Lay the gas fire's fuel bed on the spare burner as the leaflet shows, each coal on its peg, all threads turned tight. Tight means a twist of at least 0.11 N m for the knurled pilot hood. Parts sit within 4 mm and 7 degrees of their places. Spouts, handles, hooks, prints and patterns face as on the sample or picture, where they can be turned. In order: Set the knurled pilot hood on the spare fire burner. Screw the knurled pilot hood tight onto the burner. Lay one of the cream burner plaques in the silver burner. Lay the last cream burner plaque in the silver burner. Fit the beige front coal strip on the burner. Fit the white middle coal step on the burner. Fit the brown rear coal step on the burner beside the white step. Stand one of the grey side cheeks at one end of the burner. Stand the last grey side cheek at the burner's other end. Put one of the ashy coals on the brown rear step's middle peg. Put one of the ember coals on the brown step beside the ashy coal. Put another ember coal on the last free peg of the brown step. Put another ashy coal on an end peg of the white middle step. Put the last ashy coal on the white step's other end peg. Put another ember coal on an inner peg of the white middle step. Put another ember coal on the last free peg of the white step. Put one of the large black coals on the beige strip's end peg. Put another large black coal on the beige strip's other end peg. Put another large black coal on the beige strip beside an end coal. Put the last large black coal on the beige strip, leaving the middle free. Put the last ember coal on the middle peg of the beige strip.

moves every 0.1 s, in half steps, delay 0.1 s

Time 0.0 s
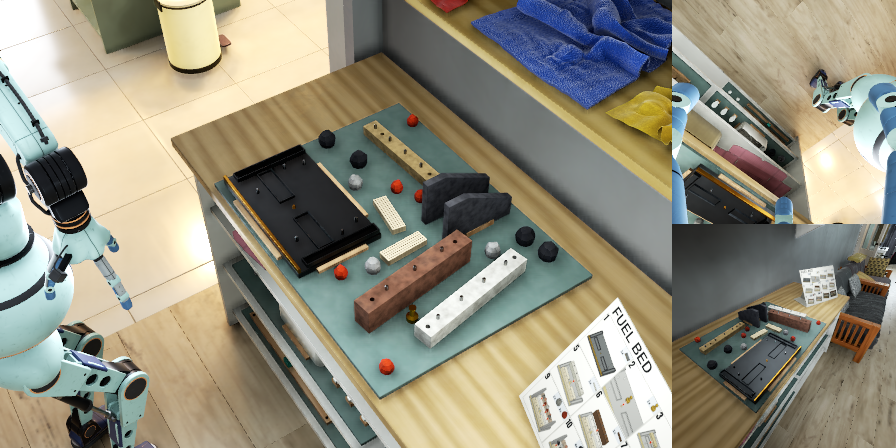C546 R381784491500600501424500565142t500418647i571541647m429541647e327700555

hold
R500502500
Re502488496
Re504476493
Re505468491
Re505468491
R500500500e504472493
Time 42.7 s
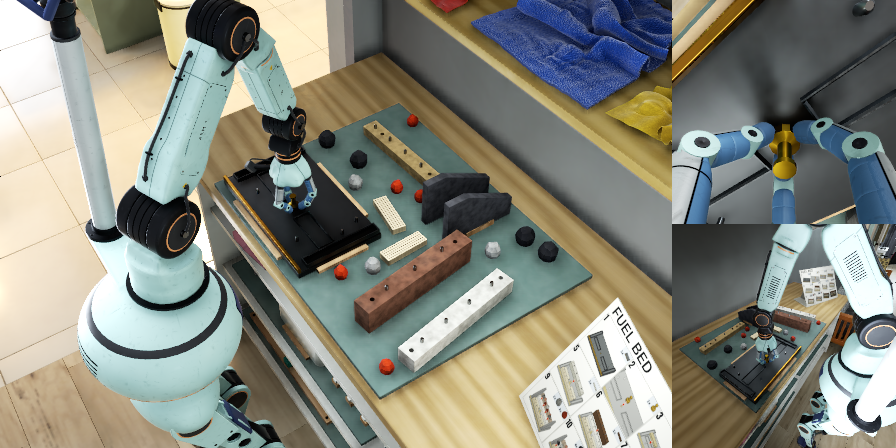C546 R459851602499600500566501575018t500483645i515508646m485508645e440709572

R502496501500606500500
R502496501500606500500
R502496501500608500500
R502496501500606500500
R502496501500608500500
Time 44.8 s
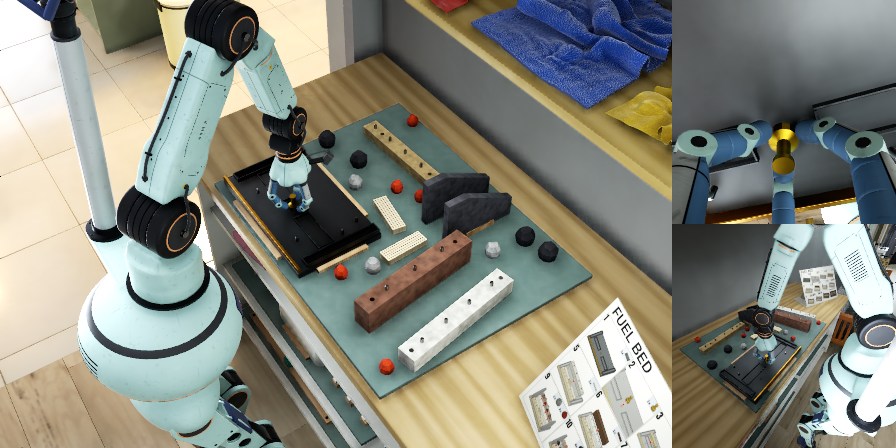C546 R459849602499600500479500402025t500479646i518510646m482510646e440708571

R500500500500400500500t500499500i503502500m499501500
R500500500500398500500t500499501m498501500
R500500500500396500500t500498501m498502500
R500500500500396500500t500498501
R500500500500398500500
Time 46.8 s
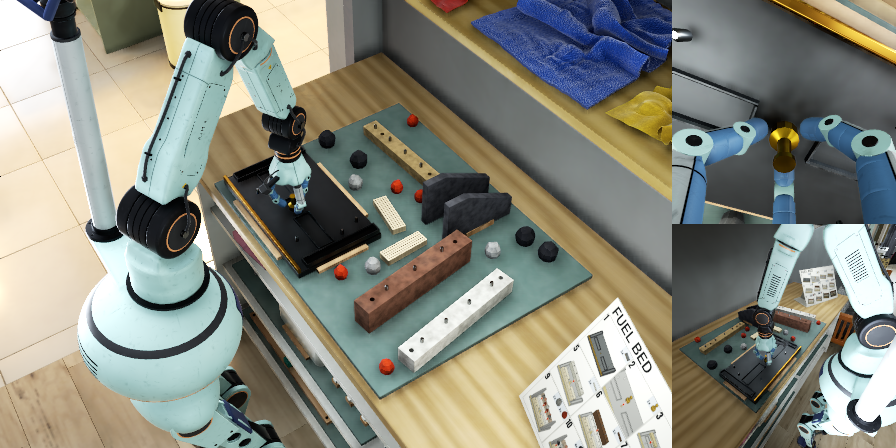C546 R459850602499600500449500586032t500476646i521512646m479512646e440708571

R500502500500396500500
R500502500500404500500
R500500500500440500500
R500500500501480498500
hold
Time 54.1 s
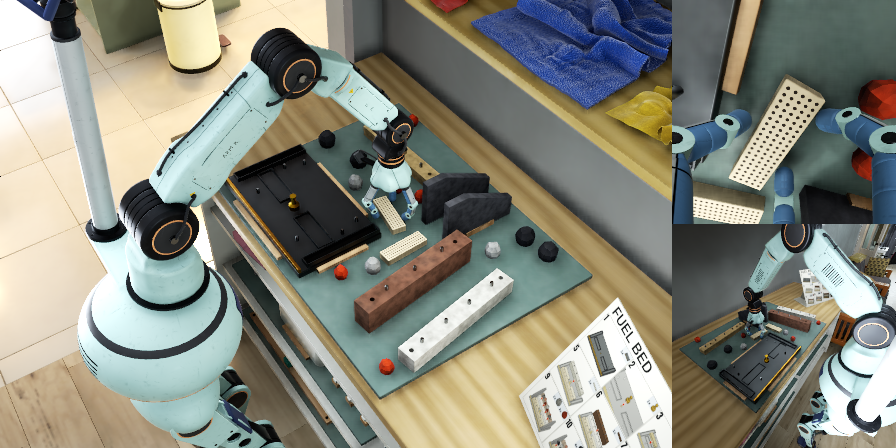C546 R516853598500600500592501539061t500462647i534519647m467519647e467726567

hold
Rt500507500i494498500m505497500
Rt500513500i489495500m511494500
Rt500513500i489494500m511494500
Rt500510500i489494500m511494500
Rt500503499i498498499m502497499
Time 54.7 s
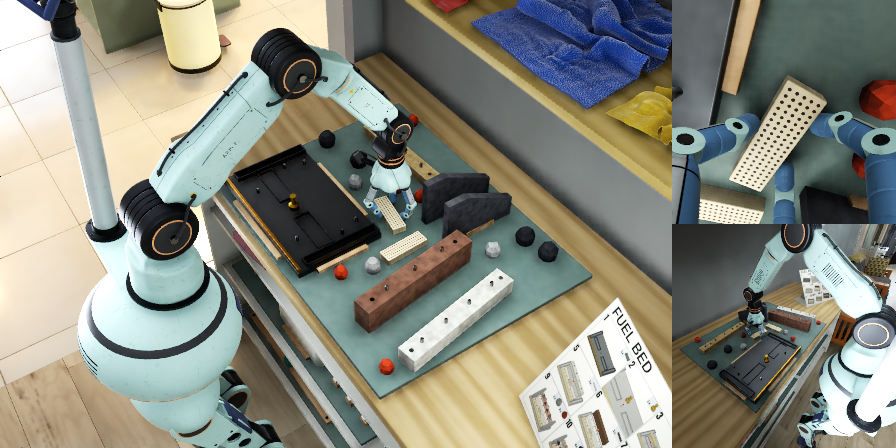C546 R516854598500600500592501539045t500470648i526516647m474516647e467726567

Rt500507497i496495497m504495497
Rt500510495i493492495m507492495
Rt500511495m508492495
hold
Rm505492497
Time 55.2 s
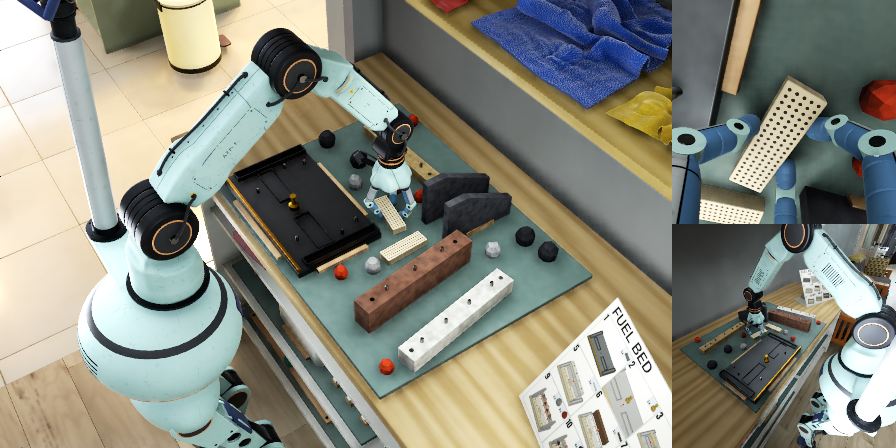C546 R516854598500600500592501539041t500470647i523515646m477515646e467726567

R500496500t500510497i495492498
R498482499500498500500
R492464498
R472452493500496500500i496492497m503492498
R449448485499494502500
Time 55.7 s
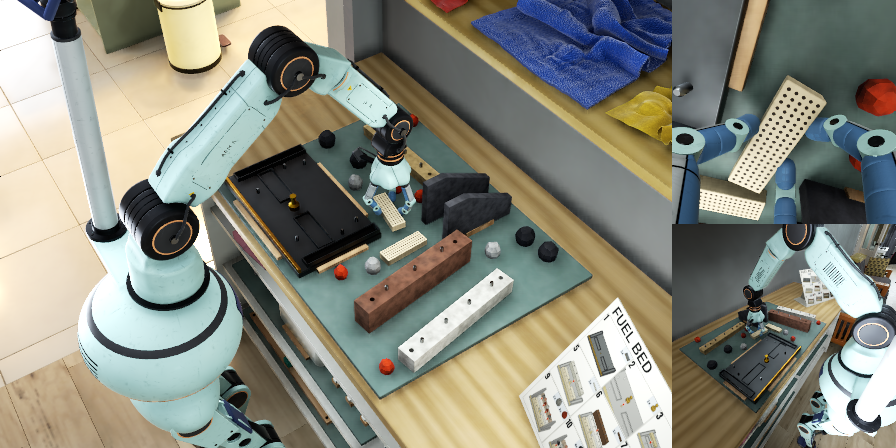C546 R515850598500600500592500539040t500469647i523515646m478515645e465723566

R430456480498494504500
R415472477498492504500t500511496i497492498
R412486475498490504500
R410492474498490504500
R412498475498492504500
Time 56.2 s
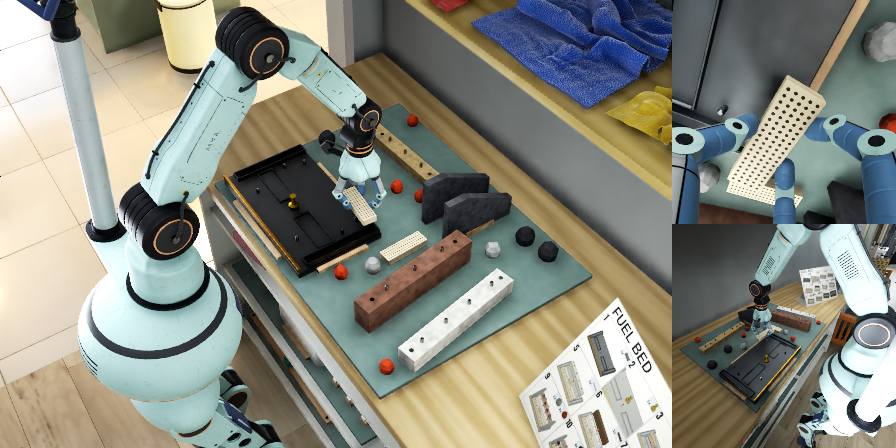C546 R496840593498600499589502546040t500469647i523514645m477514645e453710561

R415504477498492504500t500512496i498492498m502492498
R425512480498494504500
R441518483498496504500
R461524489499496502500
R480524494
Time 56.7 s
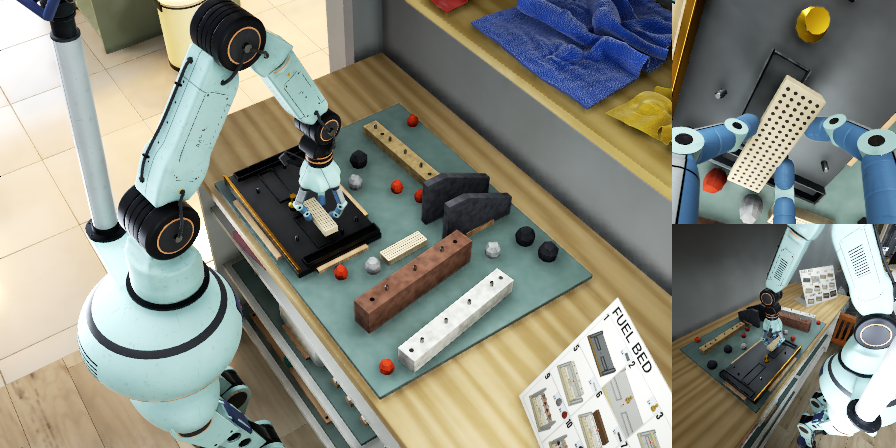C546 R474842587496600497586505551040t500469647i523514645m477514645e444704559

R492516498
R498506499499500502500
R500500500
hold
R500500500
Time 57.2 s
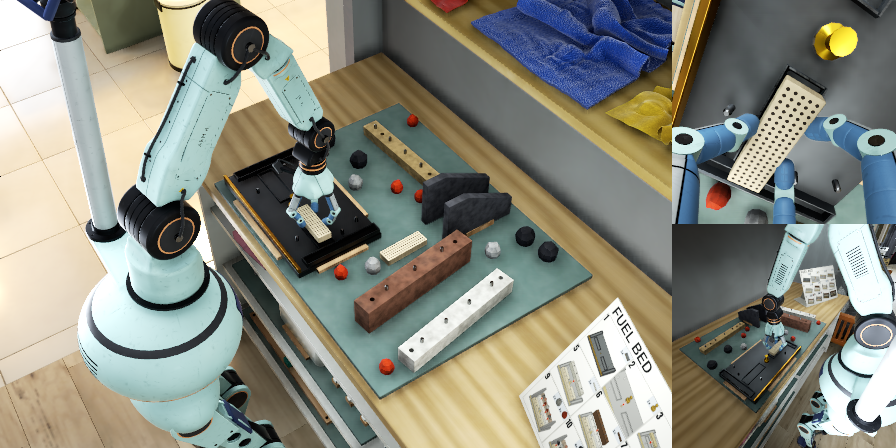C546 R471846586496600497585506552040t500469647i523514645m477514645e445705561

R500506500
R499514502500498500500
R501516503
R502512501
R500510500
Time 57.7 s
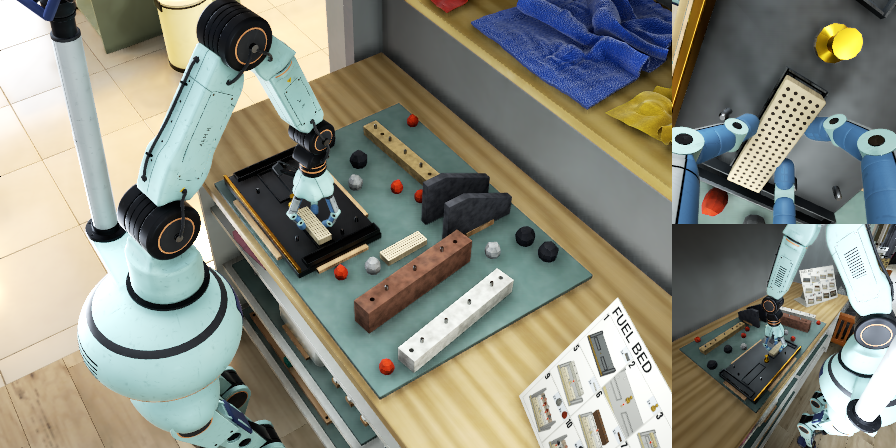C546 R471848586495600497584506553040t500469647i523514645m477514645e447707562

R500508500
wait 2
Rt500506498i499496499m501496499
R500500500t500501500i499500500m500500501
R500498500t500498500i502501500m498501500
R500496500t500496500i504502500m496502500
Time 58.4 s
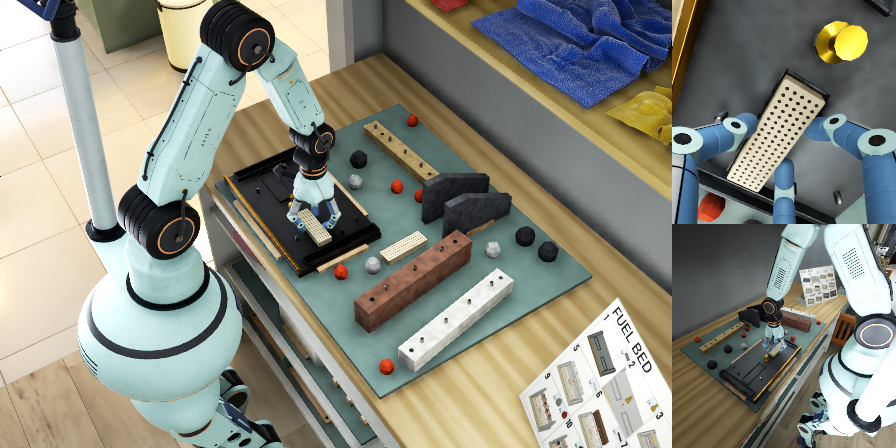C546 R471849586496600497584506553042t500467647i523514645m477514646e448708563

R500494500t500493499i509504500m491504500
R503486499500498500500i509504501m491505501
R508466497503490499500t500497500m493504501
R518450496503478499500
R542454488502460501500t500501500
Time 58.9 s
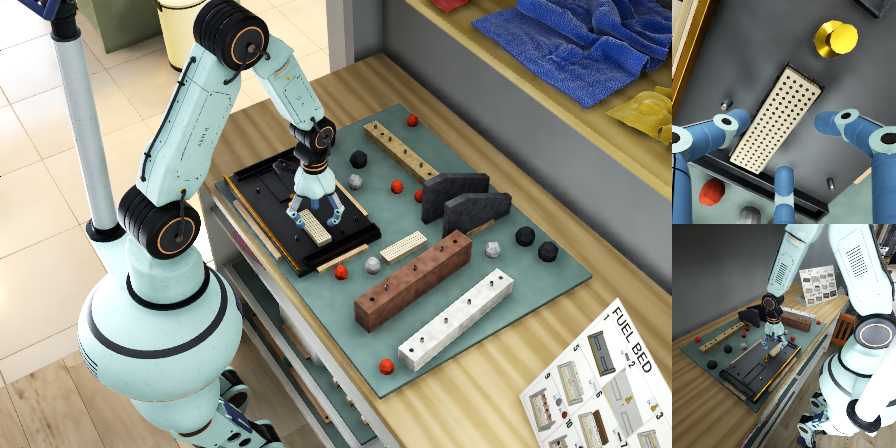C546 R473844586496600498581505558060t500461647i532519646m468519646e445705560

R565466482502444501500
R572482478503438499500
R571490476503436499500
R565496477501438498500
R565500479501438498500
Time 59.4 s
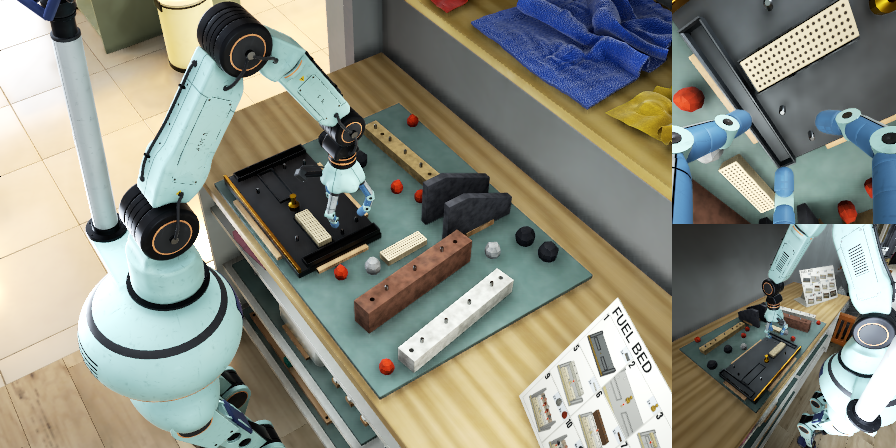C546 R490837581497600499541503591060t500462646i533519646m467519646e448704554

R566502480501436498500
R567504478503436499500
R565508477503438499500
R565512477501438498500
R566520480501438498500
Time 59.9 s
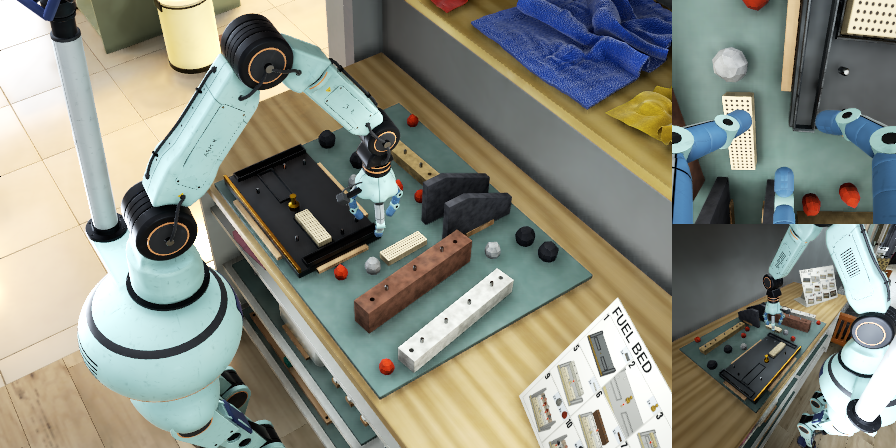C546 R508838575498600500482500598060t500462646i533519646m467519646e457709552

R563530483502444496500
R546538485502456496500
R524538492499470497500
R508524497499484497500
hold
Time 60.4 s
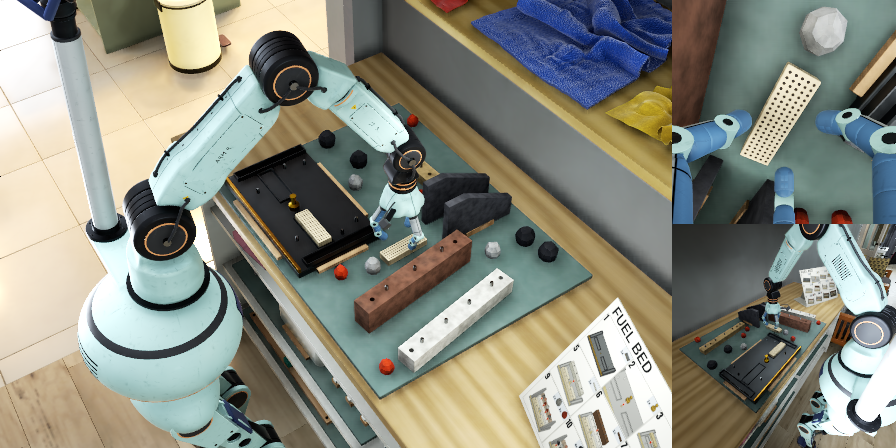C546 R520847571499600500444500583060t500462646i533519646m467519646e467717551

hold
R500500500500500500500
R500500500
R500506500
R498518499
R498526499
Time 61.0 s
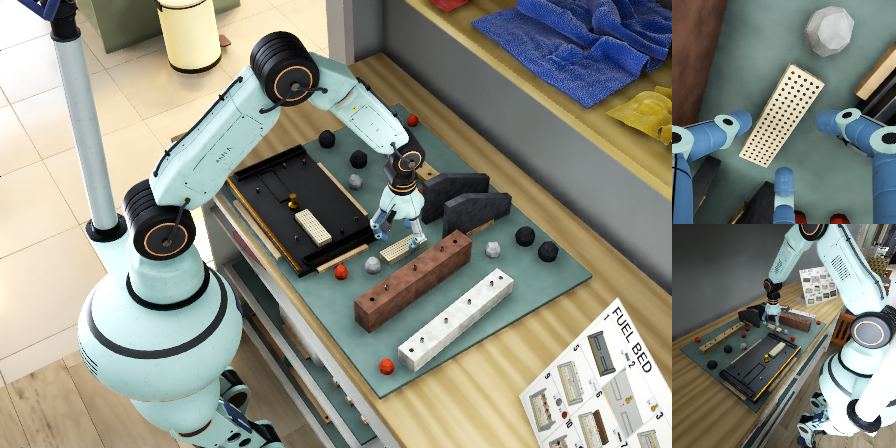C546 R520848571499600500443500582060t500462646i533519646m467519646e468718552

R500524500
R500518500
R500512500
R500508500
hold
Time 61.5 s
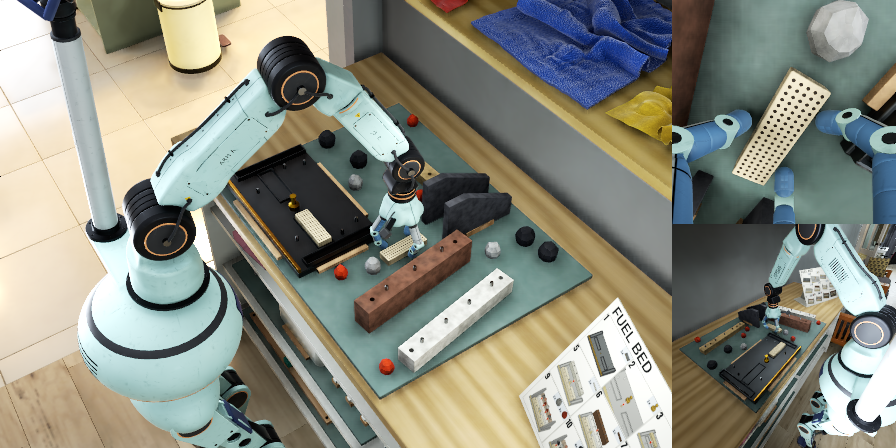C546 R520853571499600500443500582060t500462646i533519646m467519646e470721553

hold
hold
Rt500512500i490494500m510494500
hold
Rt500512500i490494500m510494500
Rt500501500i501500500m510494500
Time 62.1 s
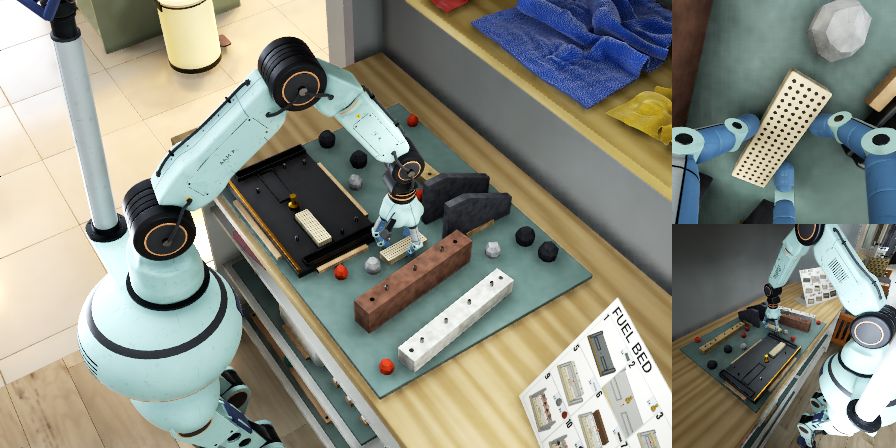C546 R520854571499600500443500582046t500469647i526516647m473516647e471722553

Rt500504498i497497498m503497498
Rt500508497i493494497m506494497
Rt500512496i489492496m506493496
Ri491493496m507493496
Rt500512496i493493497m507492496
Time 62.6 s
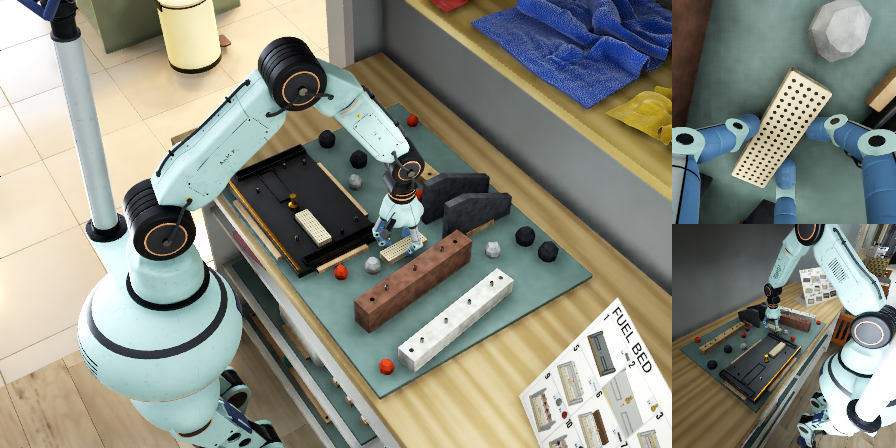C546 R520854571499600500443500582041t500470647i522515646m477515646e471722553

Rt500511497i492493497m509493496
R499488502m508494497
R499466502500498500500
R487446507500490500500
R467434521500476500500
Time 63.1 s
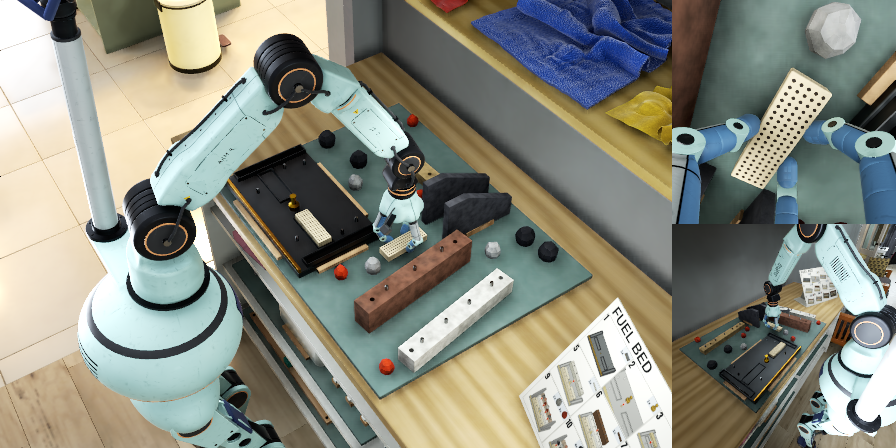C546 R520849571500600500442500582037t500470647i520515645m480515645e469720552

R447440534500466500500
R436460541500464500500
R433478544500464500500
R433488544500462500500
R436494541500464500500
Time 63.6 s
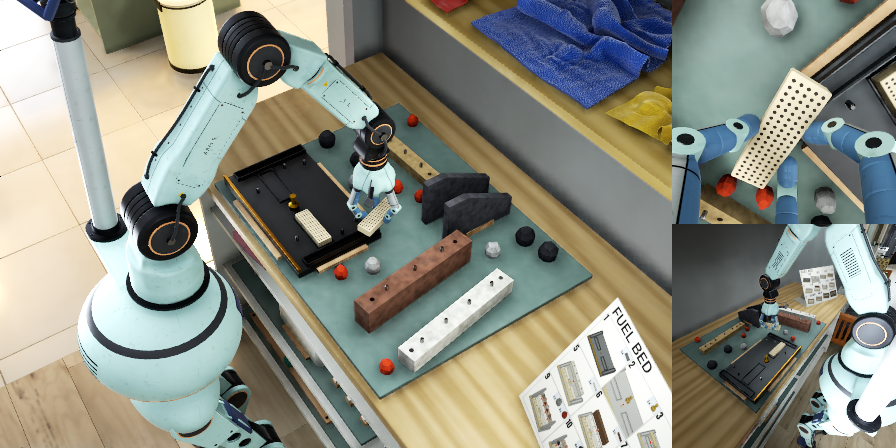C546 R504837581501600500419500559037t500470647i519515645m481515645e455708554

R438496542501464498500
R439498541503462499500
R440496539502462501500
R442496538500464500500
R442498540500462500500
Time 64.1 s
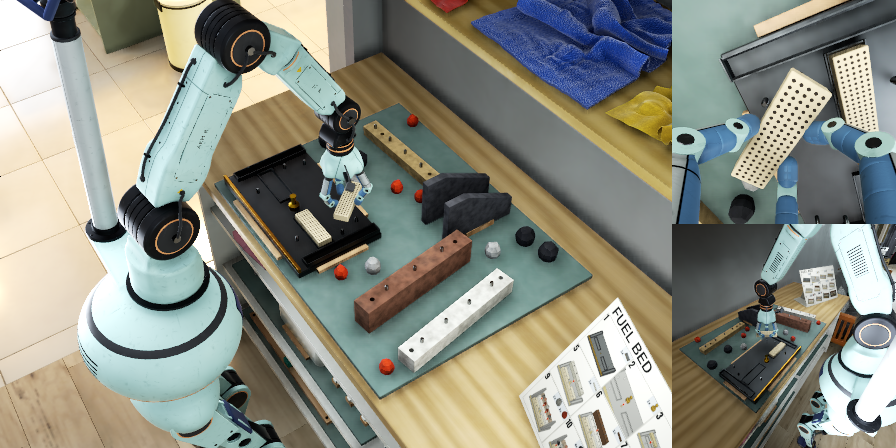C546 R487836592501600501404501528037t500470647i519515645m481515645e446704558

R440498539500462500500
R440496539501462498500
R439496541501464498500
R439498541500464500500
R438498542500464500500
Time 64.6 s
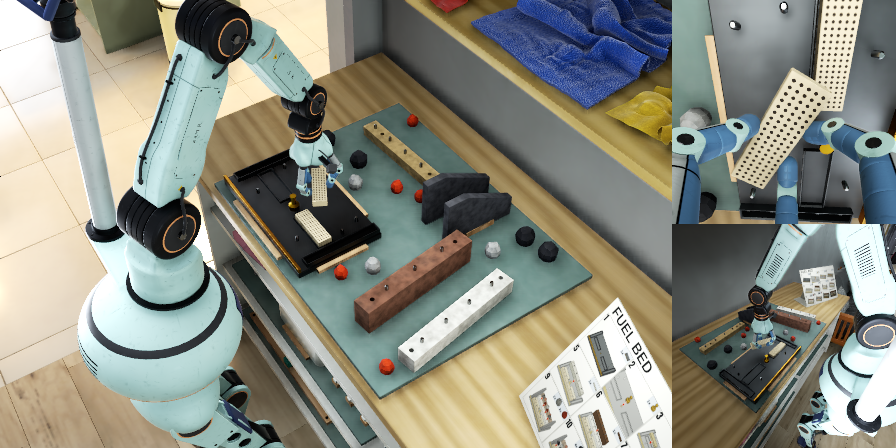C546 R471835604503600501400503492037t500470647i519515645m481515645e438702562

R435498543500464500500
R433500544498464499500
R426504548499462497500
R430516545501466498500
R442530538500472500500
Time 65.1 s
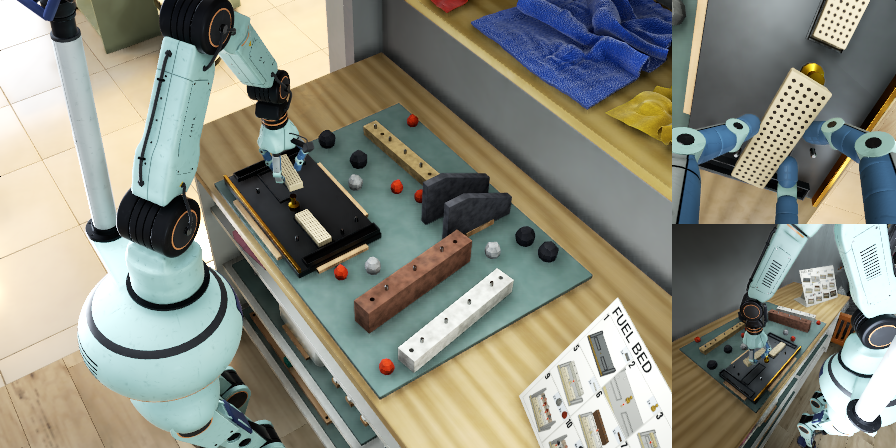C546 R452836616504600501409504458037t500470647i519515645m481515645e430702567

R462540526500480500500
R483544511
R497532501
R501514498
hold
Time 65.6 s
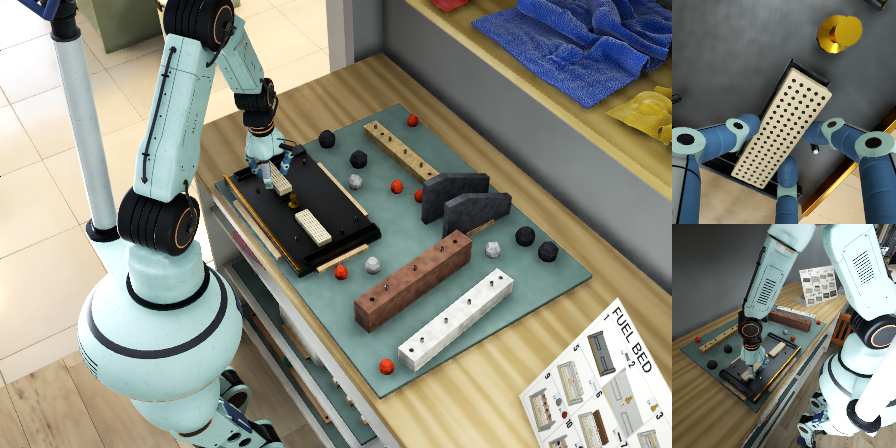C546 R445845620504600502415504447037t500470647i519515645m481515645e429707577

hold
hold
R500508500
R500514500
R500516500
R500514500
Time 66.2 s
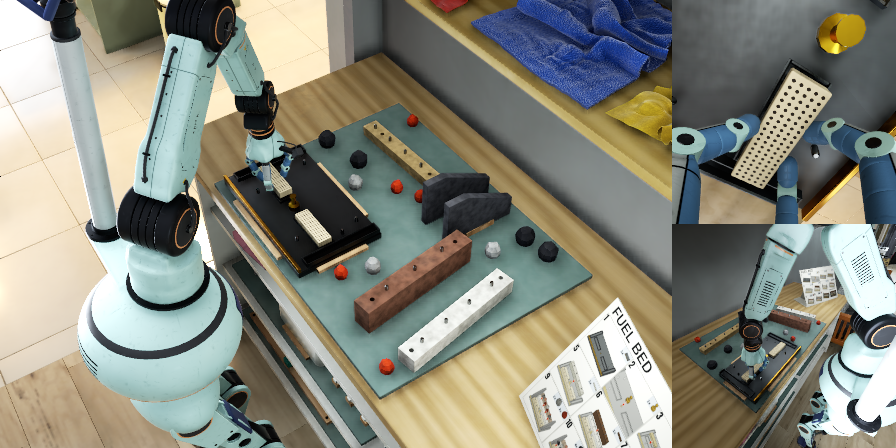C546 R445847620504600502415505448037t500470647i519515645m481515645e430708578

R500510500
R500508500
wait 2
Rt500508497i496495498m503495498
R500500500t500503499i499498499m501498499
R500498500t500499500i501501500m499501500
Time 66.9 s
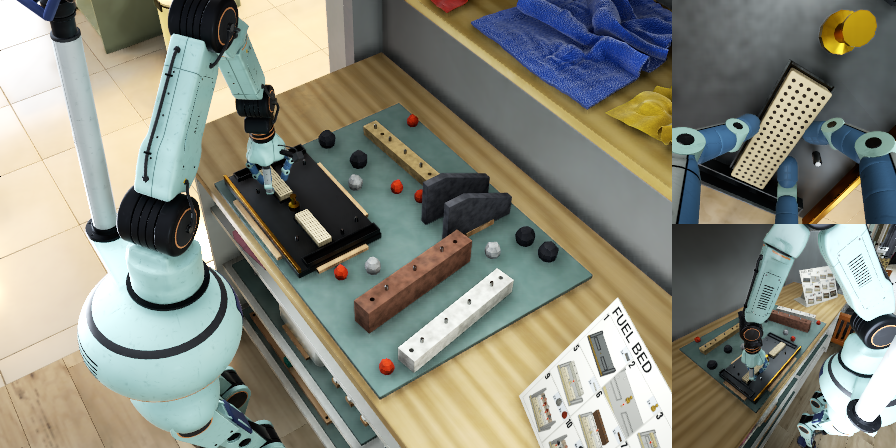C546 R445849620504600502415505448037t500469647i519515645m481515645e431710580

R500496500t500497500i503502500m497502500
R500492500t500495500i505502500m495502500
R500486500t500486499i517507501m484507501
R505468503t500490499i515506501m485506501
R517450506499498502500t500494499i512504501m488504501
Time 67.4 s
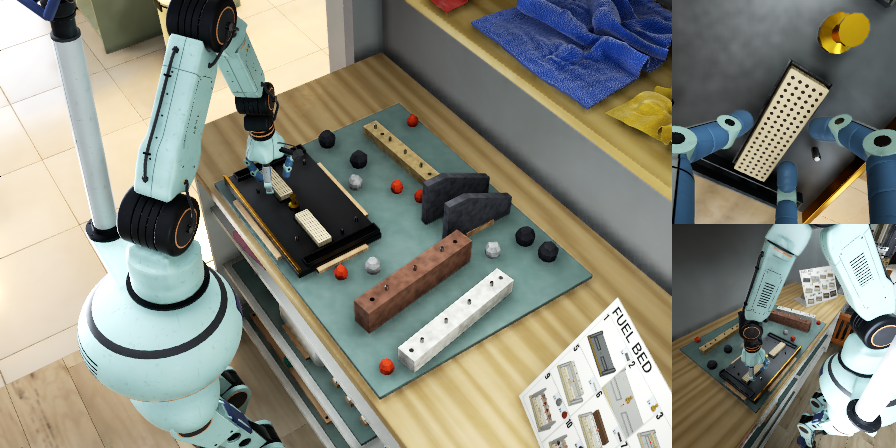C546 R445847620504600502415505448056t500459647i529519646m472519645e430709579

R547452517m494501501
R579462529t500501500
R595478533497498501500
R601490536
R601496536499498502500
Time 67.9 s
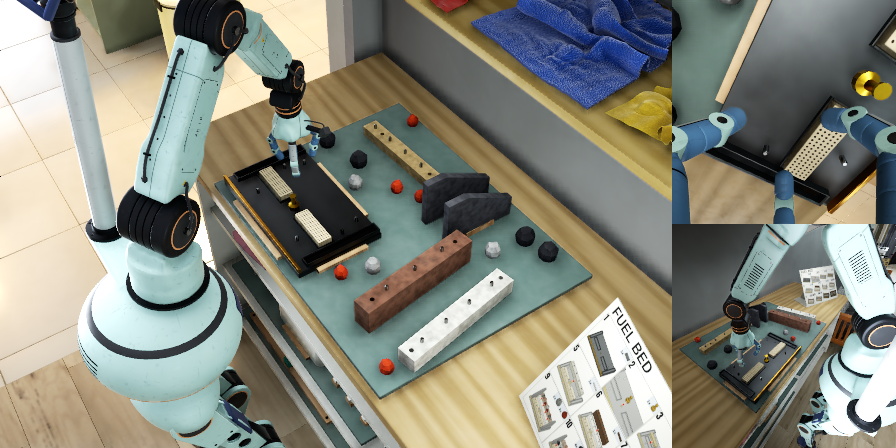C546 R463837627503600501416503446069t500457646i537521646m463522647e434708574

R601498536
R601498536500498500500
R599498535500498500500
R600498538500498500500
R600500538500498500500
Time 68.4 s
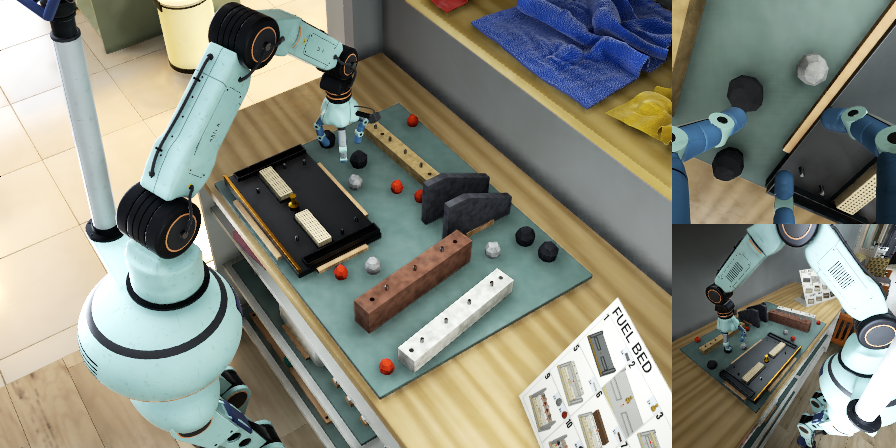C546 R491836637500600500417500445069t500457646i537521646m463521647e448719580

R599502535500498500500
R599506535500498500500
R586516533
R571526527
R549532518
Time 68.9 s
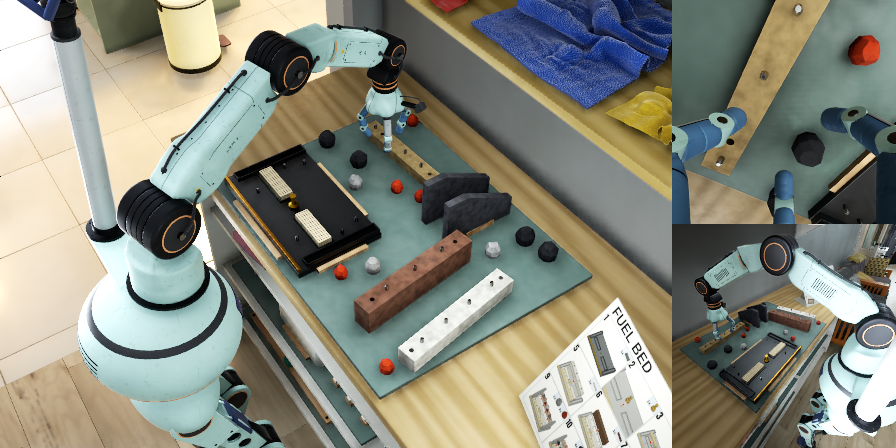C546 R516839646499600499418499443069t500457646i537521646m463521647e461739586

R527532509500498500500
R511520505
hold
hold
R498500499
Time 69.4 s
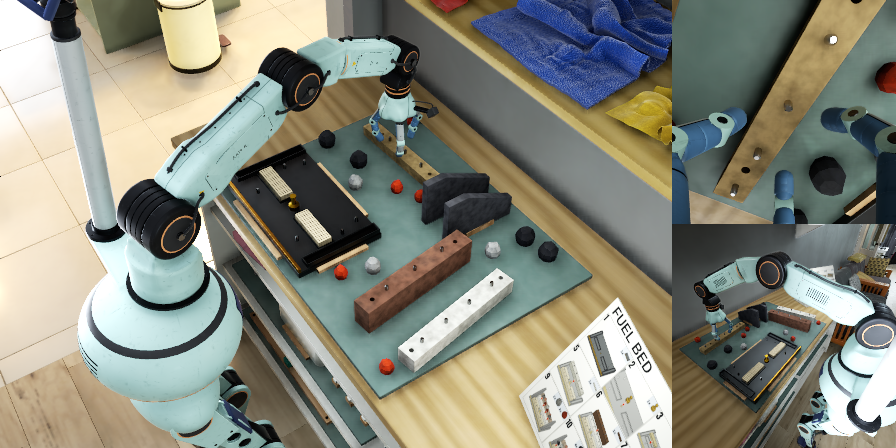C546 R521844648499600499418499443069t500457646i537521646m463521647e466751589

R500502500
R499514502
R499526502
R499530502
R500524500501502498500
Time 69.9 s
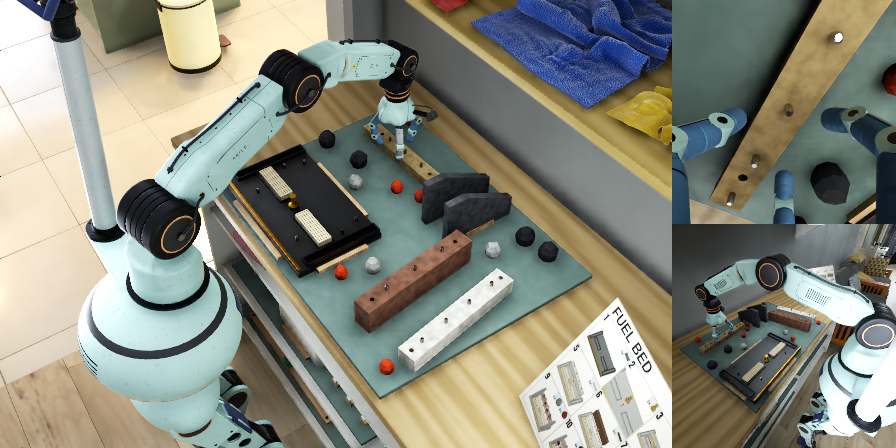C546 R521848648499600499418499443069t500457646i537521646m463521647e466752589

R500516500
R500510500
hold
hold
hold
Rt500512500i490494500m510494500
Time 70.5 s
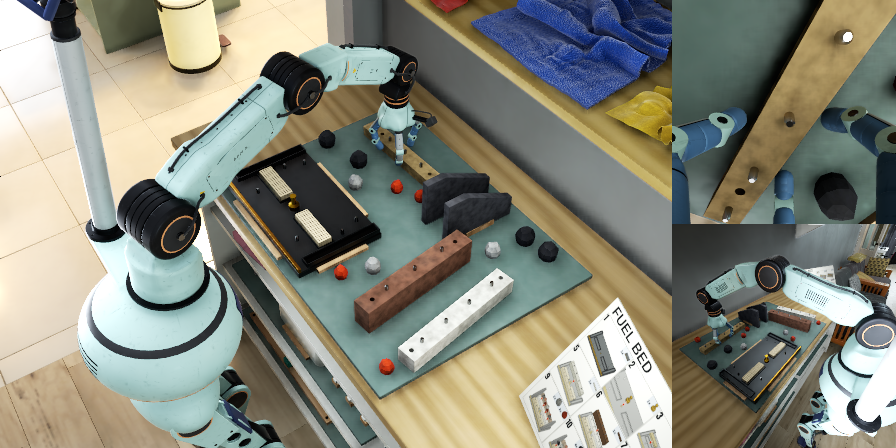C546 R521851648500600500418500443069t500457646i537521646m463521647e467754590

hold
Rt500512500i490494500m511494500
Rt500501500i496498500m508495500
Rt500508497i492494497m509493496
Rt500517494i482488492m518487491
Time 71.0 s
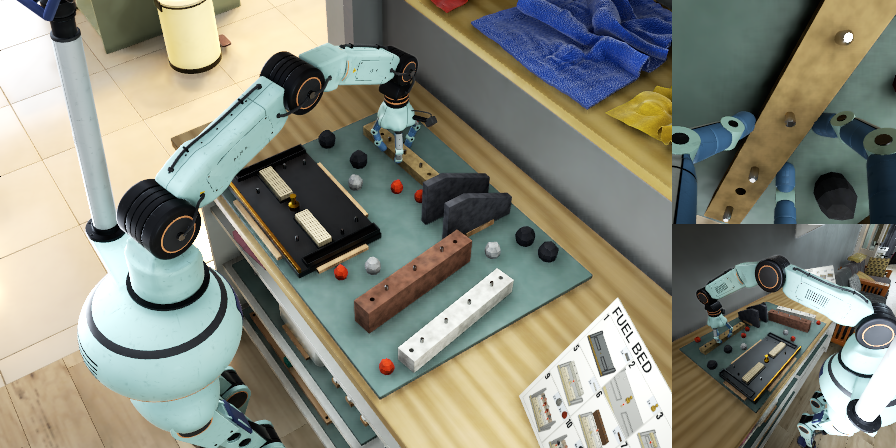C546 R521851648500600500418500443052t500465647i528518647m472518648e467754590

Rt500525490i476484487m523484487
Ri480485490m519484490
Rt500527489i486484492m514484492
Rt500525491i492483495m509483494
R500494500i493482494m508482493
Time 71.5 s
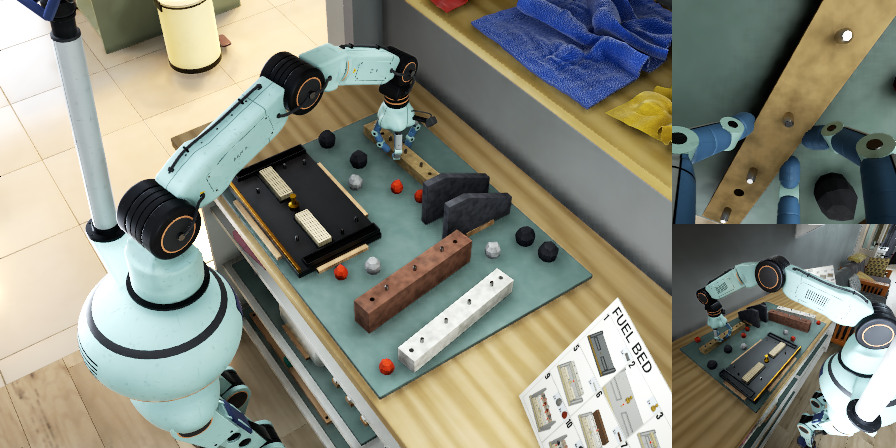C546 R521851648500600500418500443037t500466646i516516643m483516643e467754590

R500486500
R500476500i494481493m507481493
R500462500
R500458500t500526490i495481494m505481494
R498462499
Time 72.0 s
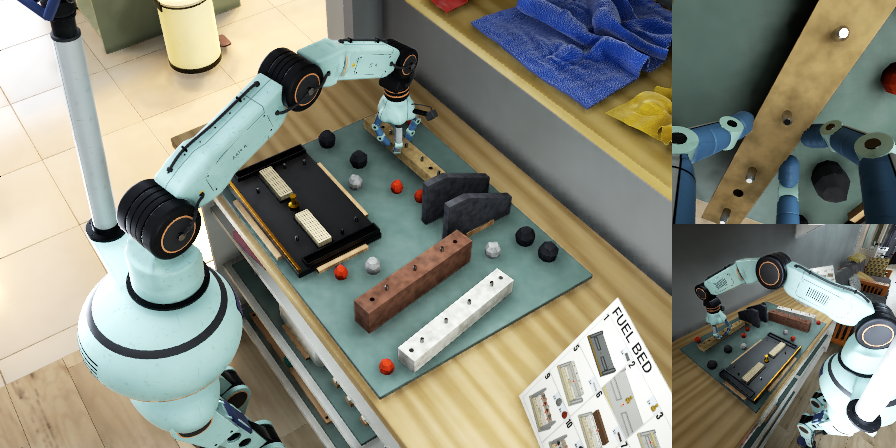C546 R521845648500600500418500443037t500465647i517514643m484515643e466751589

R498476499i496481494m503481494
R500490500
Ri498481495m502480495
hold
R500498500t500528489i499481495m501480495
R496490498
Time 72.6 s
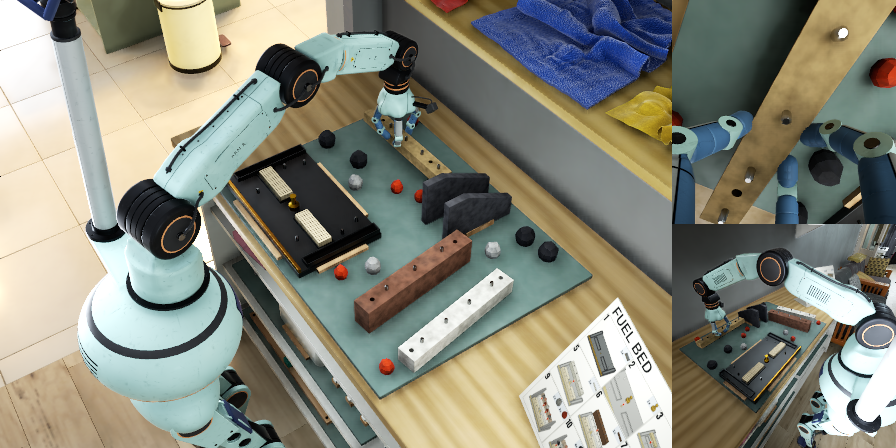C546 R521841648500600500418500443037t500464647i517513644m483514644e465748588

R491474495
R478464486
R459462475
R440468463
R425478453501502498500
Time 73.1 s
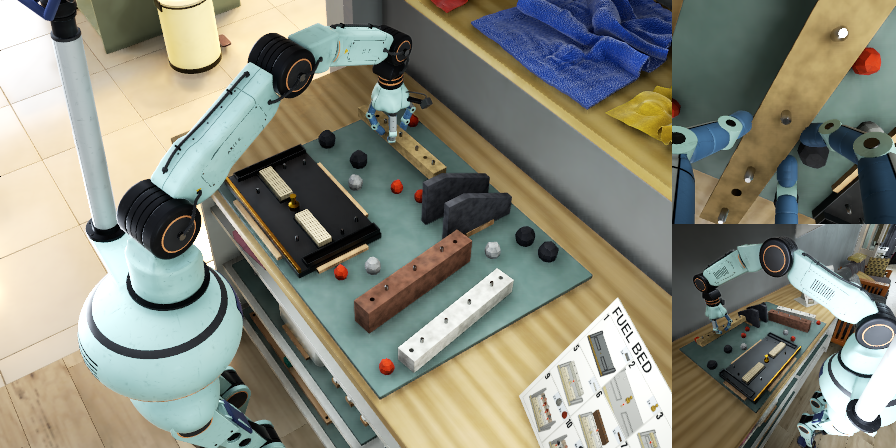C546 R516835645500600500418500443037t500464647i517513644m483513644e462738586

R416488448
R413494446498502499500
R415498447498502499500
R415500447
R413500446498502499500
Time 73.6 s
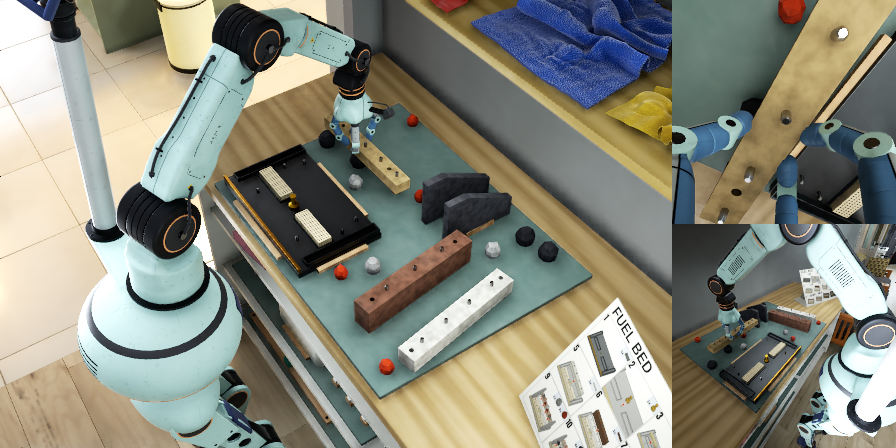C546 R494831631502600500417502445037t500464647i517513644m483513644e449717576

R413498446
R413498446498502499500
R413498446
R415500447500502500500
R413500446
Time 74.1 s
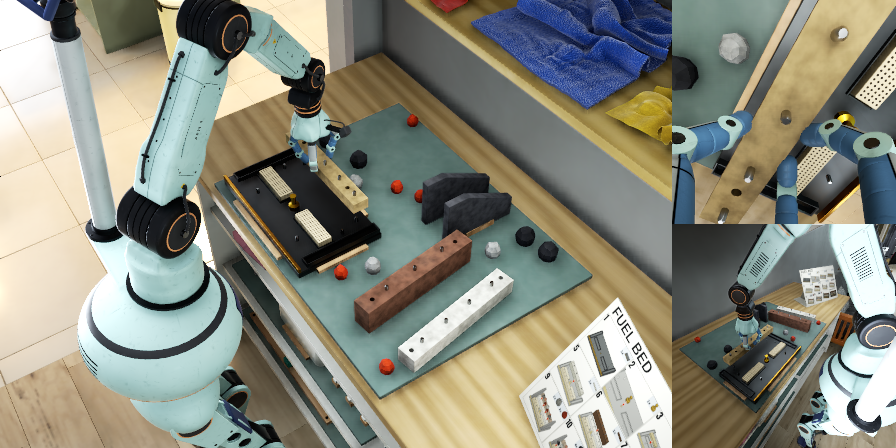C546 R470831617504600500416503446037t500464647i517513644m483513644e436704567

R415504447498502499500
R415510450
R428522456500500500500t500529488i500481495m501481495
R447532468500500500500
R467538481
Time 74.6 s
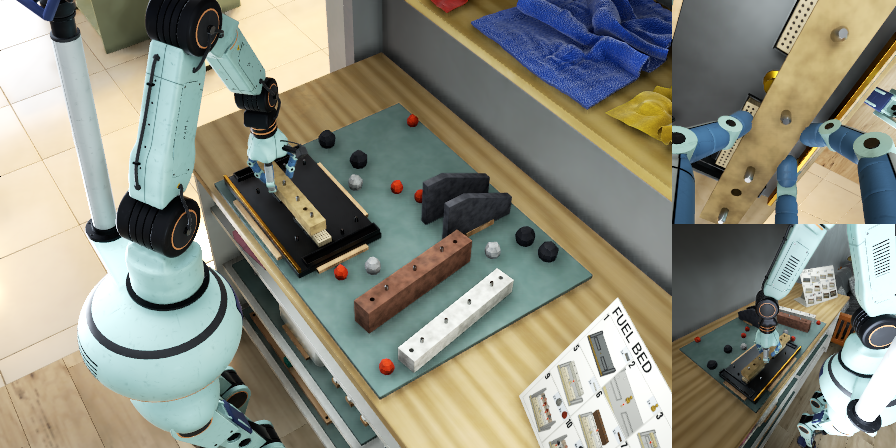C546 R447834603505600500415505447037t500464647i517513644m483513644e426697560

R487538491
R496528495
R500512500
hold
hold
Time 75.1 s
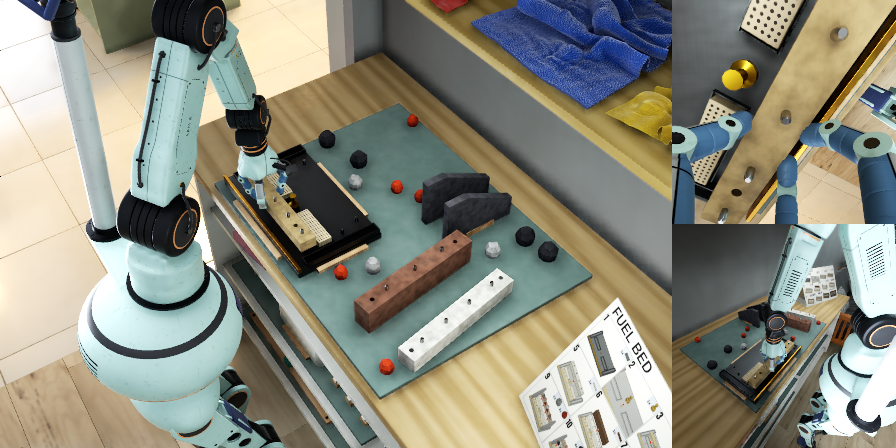C546 R443842600505600500415504447037t500464647i517513644m483513644e428700565

R500504500500502500500
R500510500
R500514500
R500516500
R500520500
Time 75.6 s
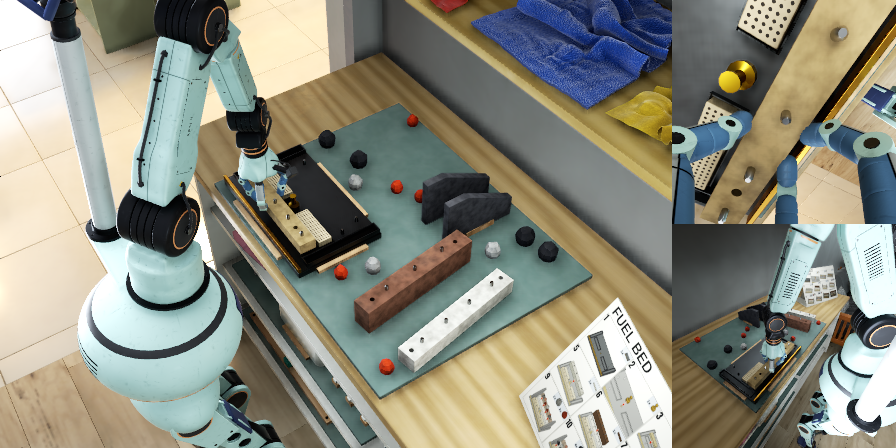C546 R443844600505600500415504448037t500464647i517513644m483513644e428701567

R500518500
R500510500
R500504500
hold
hold
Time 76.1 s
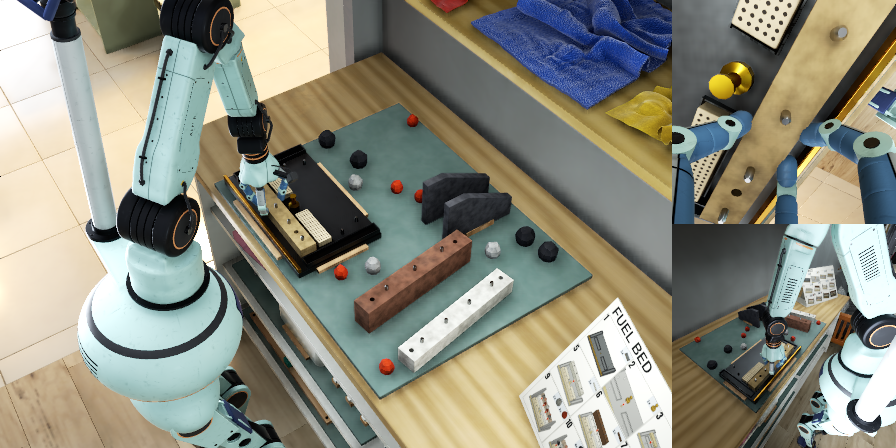C546 R443847600505600500415504448037t500463647i517513644m483513644e430703570

R500500500t500516495i498492498m502492498
Rt500501500i499500500m501500500
R500498500t500498500i502501500m498501500
R500496500t500496500i504502500m496502500
R500492500t500490499i516507501m484507501
R500484500t500485499i525510502m476510502
R498466499t500491500i520508502m481508502
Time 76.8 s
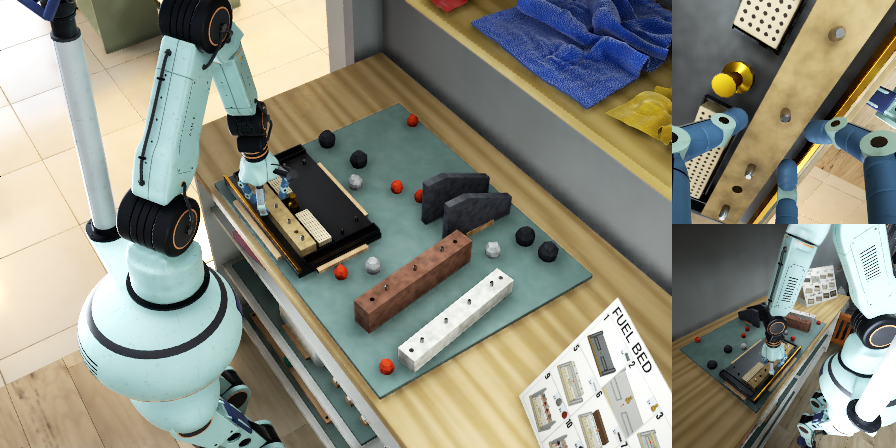C546 R443846600505600500415504448054t500456647i525517645m475518645e429703569

R502448496t500500501i511504501m489504501
R522440480502508501500
R544444462502518501500t500504500
R566462446500524500500
R577480436500526500500
